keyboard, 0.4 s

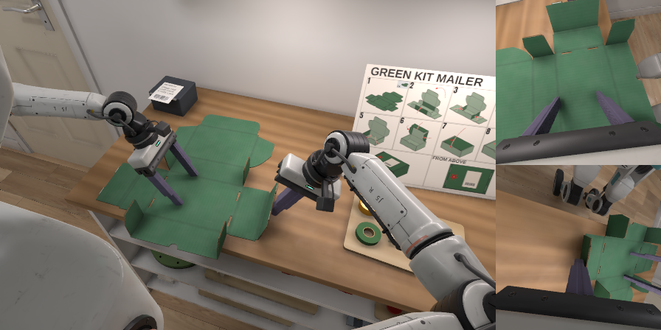R 64 603 397, -42 90 11, -87 -43 23, 0. L -170 628 486, 41 90 -12, -28 0 -96, 89. Base. Camera 647, 0 75 67, 100 0 0

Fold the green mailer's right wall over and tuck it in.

R> a6 f24 w1 k4 l13
